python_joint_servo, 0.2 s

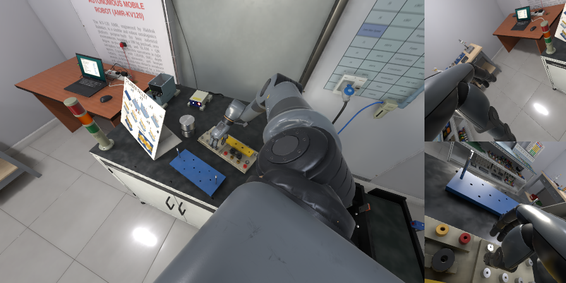R joints 50 70 -120 51 7 62 36, 444 -477 54, -1 3 -100, 18 98 3, 32, tips 17 23 123, 26 71 125, 6 71 124, -13 40 67. L joints -1 93 49 120 98 -98 32, 429 392 634, 0 0 -100, -100 0 0, 96, tips 17 13 122, 29 -106 123, 6 -107 125, -18 -107 121. Torso joints 885. Base. Head -47 51. Camera 102 -56 754, 43 -46 -78, -73 -68 0
right.servo_j([0.876, 1.220, -2.092, 0.898, 0.121, 1.077, 0.633])
right.gripper.move(0.032)
right.move_thumb(0.017, 0.023, 0.123)
right.move_index(0.026, 0.071, 0.125)
right.move_middle(0.006, 0.071, 0.124)
right.move_ring(-0.013, 0.040, 0.067)
left.servo_j([-0.012, 1.626, 0.847, 2.087, 1.705, -1.712, 0.561])
left.gripper.move(0.096)
left.move_thumb(0.017, 0.013, 0.122)
left.move_index(0.029, -0.106, 0.123)
left.move_middle(0.006, -0.107, 0.125)
left.move_ring(-0.018, -0.107, 0.121)
torso.move(0.885)
base.move(0.000, 0.000, 0.000)
head.move(-0.820, 0.891)

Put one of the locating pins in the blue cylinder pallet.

right.servo_j([0.867, 1.201, -2.089, 0.877, 0.128, 1.078, 0.632])
right.gripper.move(0.033)
right.move_thumb(0.017, 0.022, 0.124)
right.move_index(0.026, 0.071, 0.124)
head.move(-0.821, 0.889)
